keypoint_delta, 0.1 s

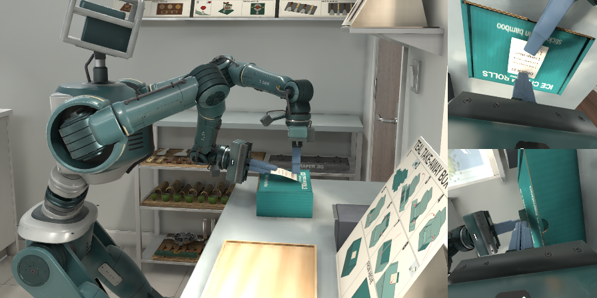R 132 383 1521, 92 15 -37, -14 99 5, 0. L 195 379 1512, 0 100 -1, 10 1 99, 0. Base. Camera 476, 0 21 98, 100 0 0

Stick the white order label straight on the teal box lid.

R500501500500504501502495500 L500514500501501500501501500
